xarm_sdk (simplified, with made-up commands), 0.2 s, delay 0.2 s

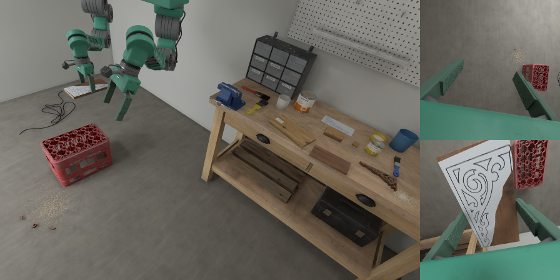R 295 -67 979, 0 0 -100, -29 -96 0, 99. L 581 382 1197, 40 -21 -89, -47 -88 0, 104. Base. Camera 1093 905 1717, -71 -22 -67, -41 90 15
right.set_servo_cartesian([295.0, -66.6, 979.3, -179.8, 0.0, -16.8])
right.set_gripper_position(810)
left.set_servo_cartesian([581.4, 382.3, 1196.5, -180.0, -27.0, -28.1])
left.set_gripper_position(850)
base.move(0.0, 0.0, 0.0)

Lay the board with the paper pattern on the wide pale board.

right.set_servo_cartesian([293.9, -65.7, 979.7, -179.7, 0.0, -16.8])
right.set_gripper_position(719)
left.set_servo_cartesian([580.6, 383.0, 1196.7, -180.0, -26.9, -28.1])
base.move(25.0, 91.3, 13.3)
